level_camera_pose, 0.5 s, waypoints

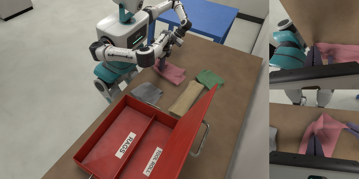R 193 878 947, 1 100 0, 60 -1 80, 2. L 208 863 1076, -57 77 -28, 71 30 -64, 3. Base. Camera 904, 0 76 65, 100 -1 0
R548719487501600500560499580002 L552716519443577472571530436003 B500500500

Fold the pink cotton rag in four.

R548713488500600500560499580000 L552716519443577472571529436005
